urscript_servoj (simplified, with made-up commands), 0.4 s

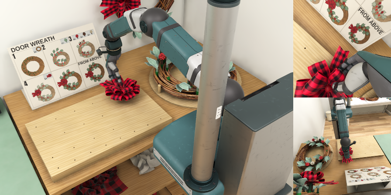R joints -2 66 58 56 2, 668 38 64, -60 0 -80, 80 0 -60, 25, tips 15 24 124, 24 62 126, 6 66 125. Torso joints 717. Base. Camera -412 541 940, 66 -40 -64, -54 -84 -3
servoj([-0.0355, 1.1560, 1.0041, 0.9796, 0.0350])
rq_move(188)
set_thumb([0.015, 0.024, 0.124])
set_index([0.024, 0.062, 0.126])
set_middle([0.006, 0.066, 0.125])
set_torso([0.717])
set_base([0.000, 0.000, 0.0000])

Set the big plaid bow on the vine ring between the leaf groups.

rq_move(205)
set_thumb([0.015, 0.025, 0.124])
set_index([0.023, 0.058, 0.125])
set_middle([0.007, 0.058, 0.125])
